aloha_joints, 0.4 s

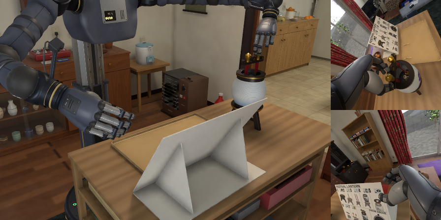R joints 37 52 -21 66 -71 52 -171, 655 -382 325, 18 86 -48, 98 -20 1, 34, tips 15 23 125, 21 71 125, 4 71 125, -12 72 122, -28 74 109. L joints 85 62 -85 67 122 -76 -70, 569 402 330, -1 1 -100, -33 94 1, 32, tips 16 -23 125, 24 -70 125, 7 -70 125, -10 -41 65, -22 -40 58. Torso joints 835. Base. Camera 1157 -757 618, -64 65 -41, 71 70 1
[1.488, 1.090, -1.483, 1.171, 2.124, -1.334, -1.225, 0.33, 0.016, -0.023, 0.125, 0.024, -0.070, 0.125, 0.007, -0.070, 0.125, -0.010, -0.041, 0.065, -0.022, -0.040, 0.058, 0.645, 0.905, -0.361, 1.149, -1.240, 0.912, -2.984, 0.35, 0.015, 0.023, 0.125, 0.021, 0.071, 0.125, 0.004, 0.071, 0.125, -0.012, 0.072, 0.122, -0.028, 0.074, 0.109, 0.835, 0.000, 0.000, 0.000]

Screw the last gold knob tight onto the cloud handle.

[1.521, 1.286, -1.561, 1.593, 1.689, -0.904, -0.222, 0.33, 0.015, -0.023, 0.125, 0.024, -0.070, 0.125, 0.006, -0.071, 0.125, -0.010, -0.041, 0.066, -0.021, -0.040, 0.060, 0.644, 0.902, -0.361, 1.144, -1.240, 0.911, -2.989, 0.36, 0.015, 0.022, 0.125, 0.021, 0.071, 0.125, 0.004, 0.071, 0.125, -0.012, 0.072, 0.122, -0.027, 0.074, 0.109, 0.836, 0.000, 0.000, 0.000]
